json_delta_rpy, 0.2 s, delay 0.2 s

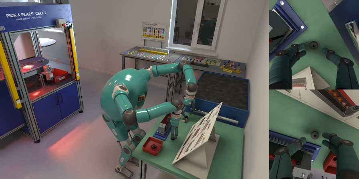R 522 -250 47, 1 1 -100, 41 -91 0, 44, tips 0 -31 146, 12 30 147, -12 30 146. L 535 36 45, 0 0 -100, 64 76 0, 44, tips 0 31 145, 12 -30 146, -12 -30 146. Base. Camera 773 -1204 874, -45 77 -46, 86 51 1

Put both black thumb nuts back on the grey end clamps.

{"right": {"position": {"x": 0.1, "y": 0.0, "z": -7.4}, "grip": 0.17, "thumb": {"thumb_x": 0.0, "thumb_y": 2.0, "thumb_z": -2.0}, "index": {"index_x": 0.0, "index_y": -0.5, "index_z": -1.0}, "middle": {"middle_x": 0.0, "middle_y": -0.5, "middle_z": -1.0}}, "left": {"position": {"x": -0.2, "y": -0.1, "z": -7.4}, "grip": 0.17, "thumb": {"thumb_x": 0.0, "thumb_y": -0.6, "thumb_z": -2.0}, "index": {"index_x": 0.0, "index_y": -1.0, "index_z": -1.0}, "middle": {"middle_x": 0.0, "middle_y": 0.3, "middle_z": -1.0}}}
